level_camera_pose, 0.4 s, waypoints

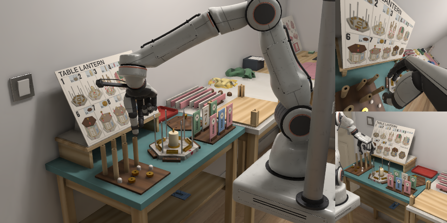R -131 554 1321, 2 100 1, 2 -1 100, 53, tips 22 29 177, 34 104 178, 9 104 178, -14 57 94, -30 55 85. Base. Camera 720, -1 35 94, 100 3 0
R467638580502600501502499600053t500500500i500500500m500500500r500500500l500500500 B500500500

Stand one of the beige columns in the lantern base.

R465642578500600500496500600053i500499500l501500499
